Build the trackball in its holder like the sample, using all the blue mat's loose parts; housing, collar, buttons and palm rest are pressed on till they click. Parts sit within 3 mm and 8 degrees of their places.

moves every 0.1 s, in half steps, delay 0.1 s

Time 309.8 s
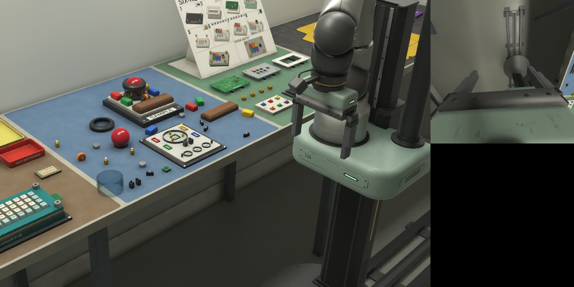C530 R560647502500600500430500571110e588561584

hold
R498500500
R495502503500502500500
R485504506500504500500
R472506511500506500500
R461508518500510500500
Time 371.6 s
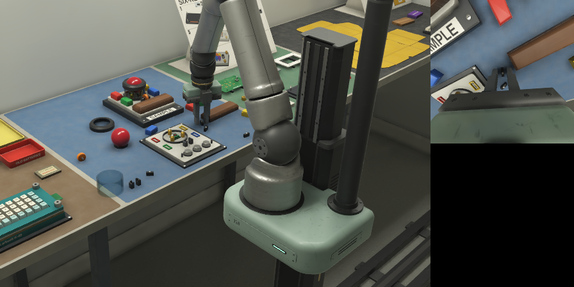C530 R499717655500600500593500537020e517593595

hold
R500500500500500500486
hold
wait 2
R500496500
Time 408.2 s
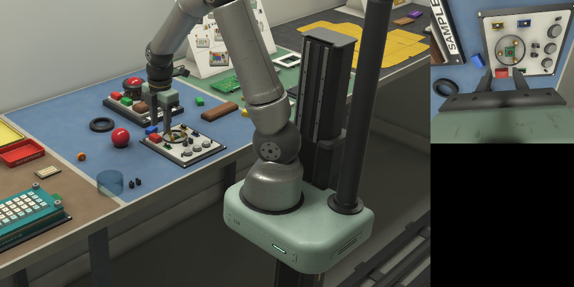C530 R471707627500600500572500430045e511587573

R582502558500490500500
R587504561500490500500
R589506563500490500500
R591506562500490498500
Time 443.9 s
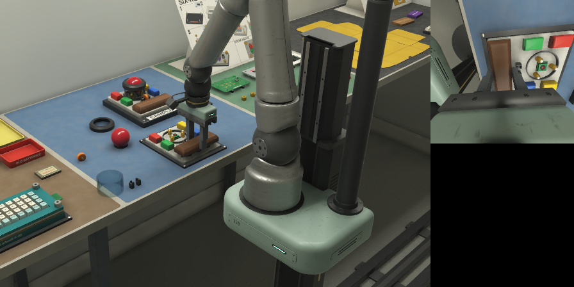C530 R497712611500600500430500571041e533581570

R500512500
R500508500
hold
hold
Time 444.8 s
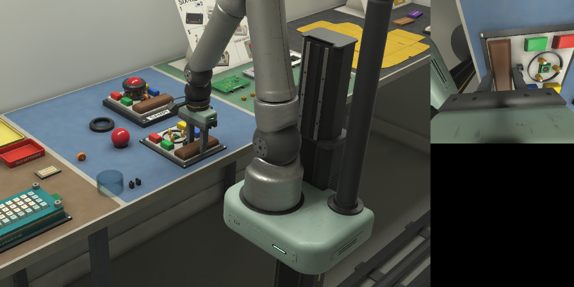C530 R497714611500600500430500571041e531582572

hold
hold
R498518500
R498510500
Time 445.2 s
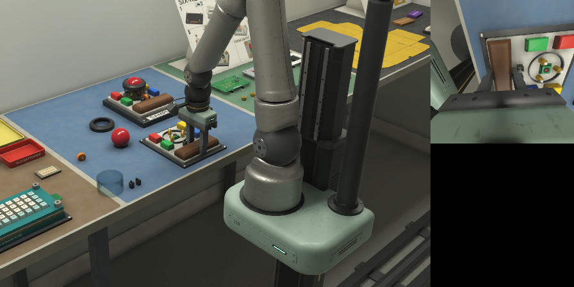C530 R497715611500600500430500571041e531582573

R498506500
R498502500
R498500500
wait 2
R498500500500500500510
R498500500500500500503
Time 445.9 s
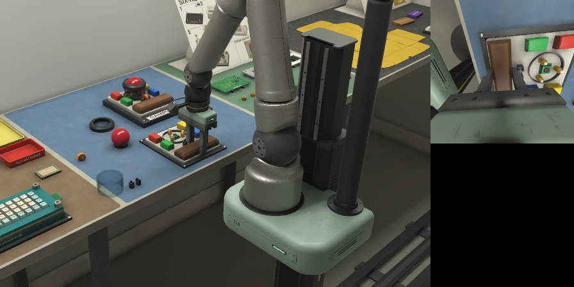C530 R497715611500600500430500571041e532582573

R497498503
R495490503
R500480500
R500472500
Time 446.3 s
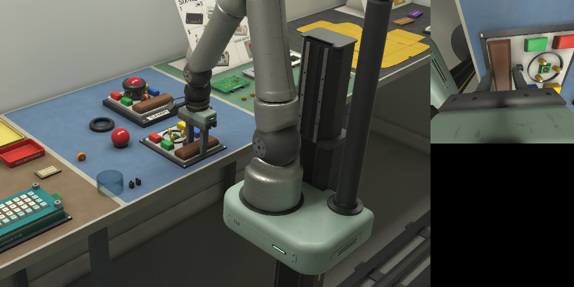C530 R497714611500600500430500571044e532582572

R498470499
R491474498
R472482496500502500500
R447494492
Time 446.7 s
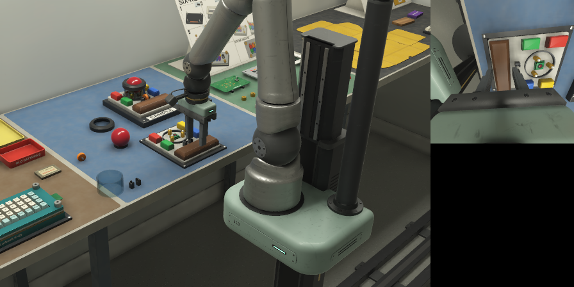C530 R496708611500600500430500571044e536581567

R423500486500504500500
R404502484500504500500
R393502483500504500500
R391504481500504500500
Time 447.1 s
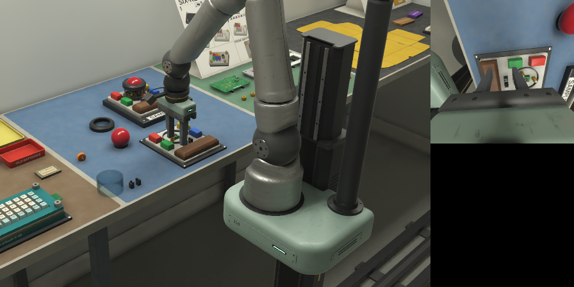C530 R480707608500600500432500573044e529582571

R392504481500504502500
R393504483500504502500
R393504483500506500500
R391504481
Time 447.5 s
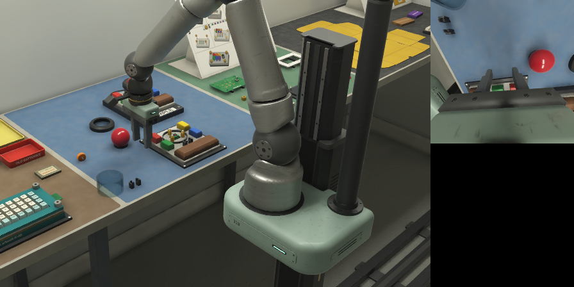C530 R456708604500600500434500575044e515587576

R391504481500504502500e437534519
R393502483500504502500
R401502483499504502500
R414504486500504502500
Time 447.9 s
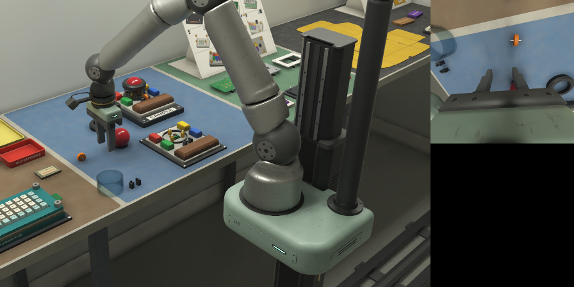C530 R431708600501600500437500577044e500595580

R438502490
R466502494500502500500
R487500497
hold
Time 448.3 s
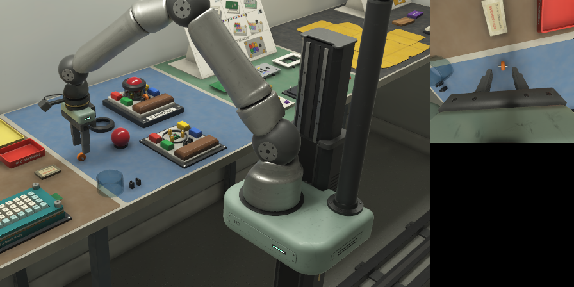C530 R417709597501600500439500579044e491601580

R500500500
hold
hold
R500508502500506500478
R500516502500510500500
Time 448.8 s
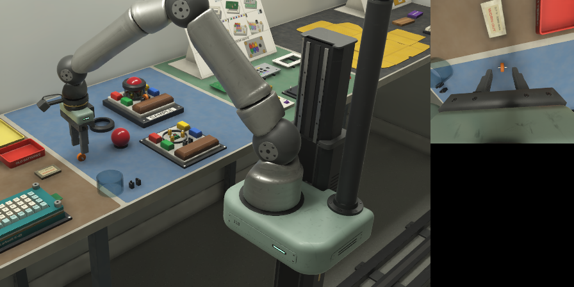C530 R417709597500600500439500579044e491601580

R502520501
R502520500500504500500
R500516500
R500510500
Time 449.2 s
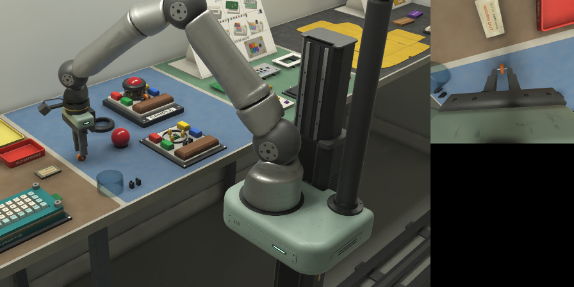C530 R417713598500600500443500582022e489603581

hold
hold
hold
R498500500500500500485
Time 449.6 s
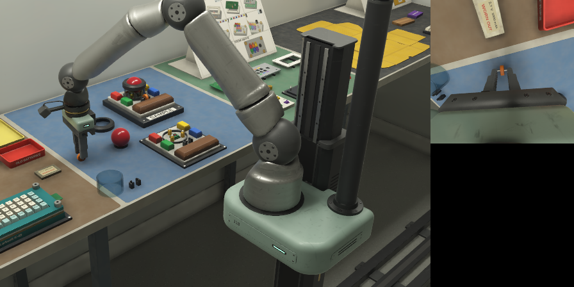C530 R417714598500600500443500582022e489603581

hold
R500500500
hold
R500496500
R500488500
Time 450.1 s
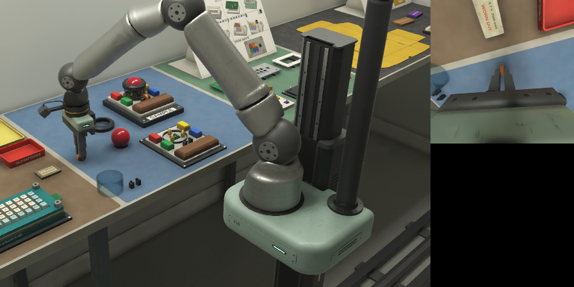C530 R417714598500600500443500582008e488603581

R509478502500504500500
R522468505500512500500
R542464512500522500500
R566464519500536500500
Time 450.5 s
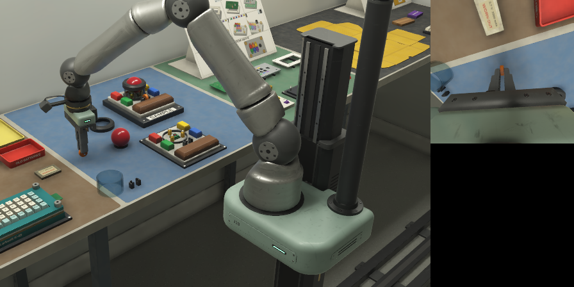C530 R419710598500600500447500585008e492600580

R586470523500546500500
R597480526500554500500
R604490529500558500500
R606496530498558500500
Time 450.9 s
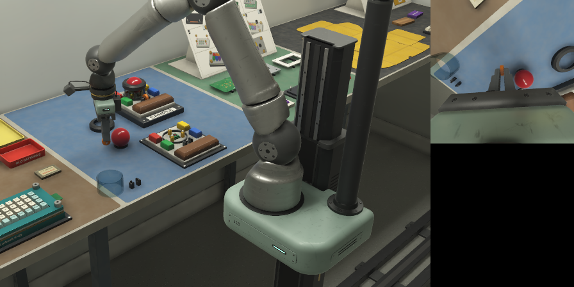C530 R437703603500600500478500598008e505591576

R606498528498558499500
R604500529500556498500
R606500528501556498500
R606500530500558500500
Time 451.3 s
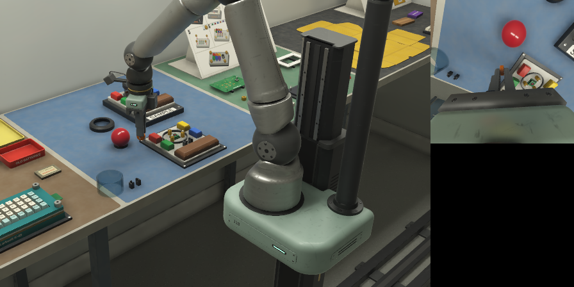C530 R460703610500600500523500597008e518585572

R599500528500556500500
R590500526500550498500
R573504520500538498500
R551508515500526500500
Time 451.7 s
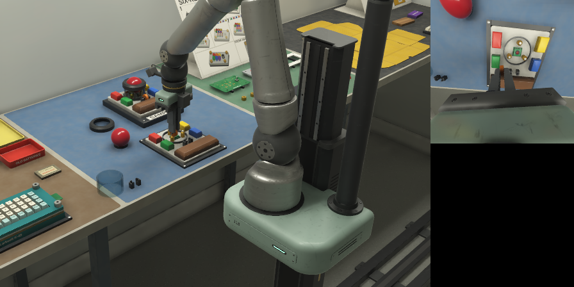C530 R483703616499600500561500579008e529582568

R527510508500516500500
R511510502
R502508501
R500504502501500498500
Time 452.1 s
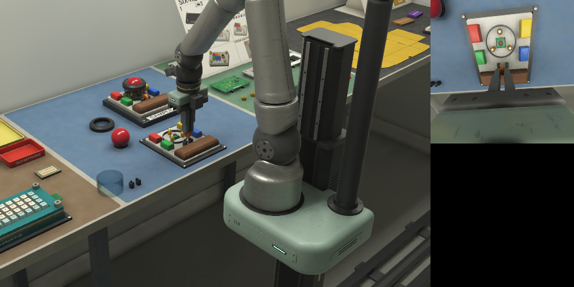C530 R490705618499600500571501570008e531582569

hold
R498500499500500500500
hold
R500500500
